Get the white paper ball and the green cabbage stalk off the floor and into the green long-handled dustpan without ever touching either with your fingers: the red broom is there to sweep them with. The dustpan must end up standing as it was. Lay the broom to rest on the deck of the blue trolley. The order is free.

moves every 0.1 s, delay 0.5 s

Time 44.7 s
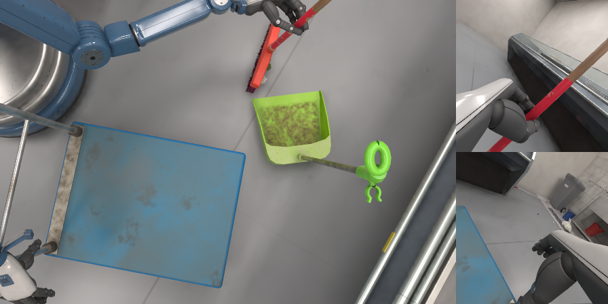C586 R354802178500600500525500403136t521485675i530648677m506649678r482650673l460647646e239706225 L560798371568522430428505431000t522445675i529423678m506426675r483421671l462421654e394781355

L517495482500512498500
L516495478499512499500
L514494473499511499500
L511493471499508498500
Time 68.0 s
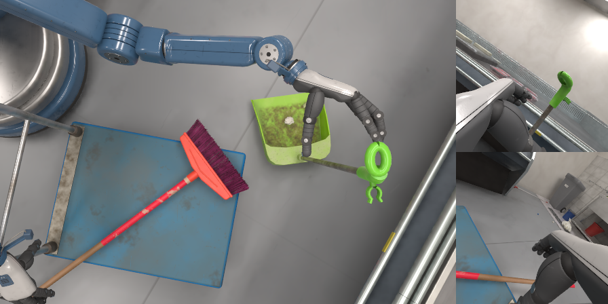C586 R354802178500600500525500403136t521485675i530648677m506649678r482650673l460647646e239706225 L567720268518517403405527487136t521515675i530351677m505350678r482351673l461354647e425754344

L503503466
L503504466
L503503467
L503503469
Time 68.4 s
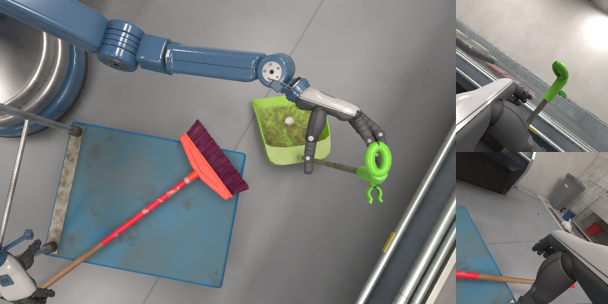C586 R355802178500600500525500403136t521485675i530648677m506649678r482650673l460647646e239706225 L568723254517517403405527488136t521515675i530351677m505350678r482351673l461354647e426750338

L502502476
L501500483
L500499492
L499498498
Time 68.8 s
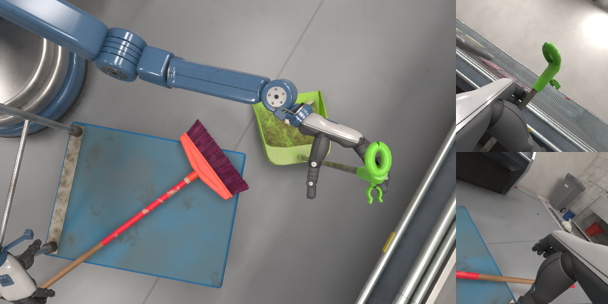C586 R354802178500600500525500403136t521485675i530648677m506649678r482650673l460647646e239706225 L571725238517517403405527488136t521515675i530351677m505350678r482351673l461354647e428743329

hold
L498497501
hold
Lt501500501
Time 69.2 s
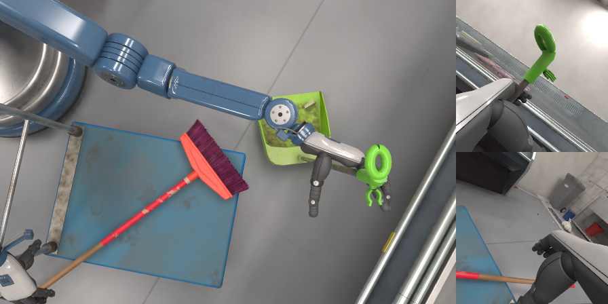C586 R355802178500600500525500403136t521485675i530648677m506649678r482650673l460647646e239706225 L572726231518517403405527487136t521515675i530351677m505351678r482351673l461354647e430737324

Lt517493503i501492497m500497500r500499500
Lt563451498i503477489m500481497r499490497l498497498
L498497501t582409474i506458474m500467492r497478493l494492495
Lt556381445i506460471m501451479r495459478l489481486
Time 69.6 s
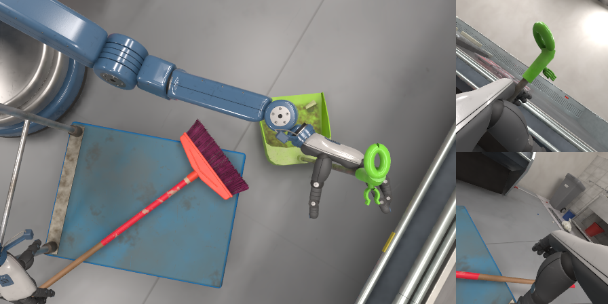C586 R354802178500600500525500403136t521485675i530648677m506649678r482650673l460647646e239706225 L572727231518517403405527487136t521515675i530351677m505351678r482351673l461354647e430738324

Lt493386435i505470473m501459477r495462475l486475478
Lt471428454m501475482r496476481l489479479
Lt478472481m500488488l493488487
Lt481482491i500511508m500498497
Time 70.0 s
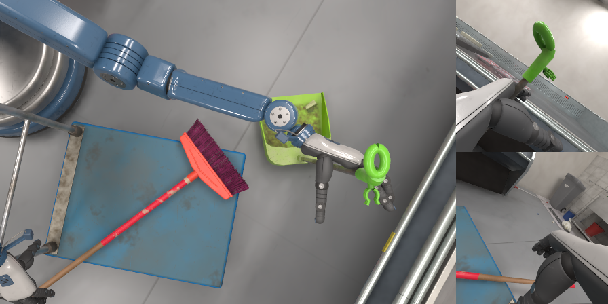C586 R354802178500600500525500403136t521485675i530648677m506649678r482650673l460647646e239706225 L572727231518517403405527487117t587467671i533327665m505330675r481338670l459354646e430738324

Lt488489495i498537518m500523515r501512509l499500499
Lt488491498i497567514m500558521r503543519l503521512
Lt490493499i498566497m500578508r505568511l508550514
Lt492494499i499542490m500560494r504562497l509562501
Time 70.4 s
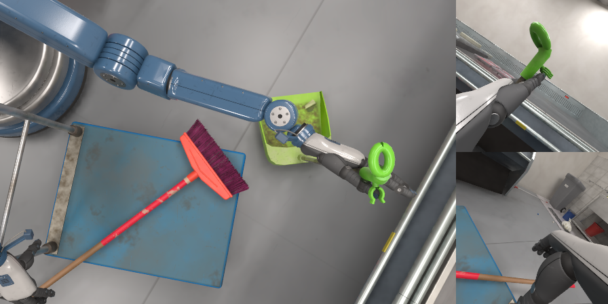C586 R355802178500600500525500403136t521485675i530648677m506649678r482650673l460647646e239706225 L572727231518519404405530488059t606373614i537299642m506287650r476300645l445330627e430738325

Lt492494499r502541487l506545490
Lt491492497i500508497m500510496
Lt489491496i500506498m500505497l501507496
Lt487490496i500505498
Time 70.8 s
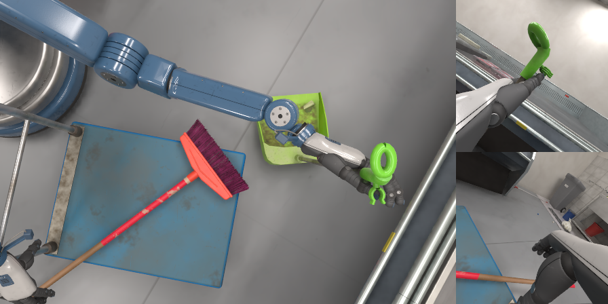C586 R354802178500600500525500403136t521485675i530648677m506649678r482650673l460647646e239706225 L572727231518519403405529488000t604373615i533367657m506348669r479348663l449357640e430738325

Lt486489496i500504499l500501499
Lt485488494
Lt489491495i500501501m500515493r501514493l501511494
Lt491492496m500521489r501519489l502515490
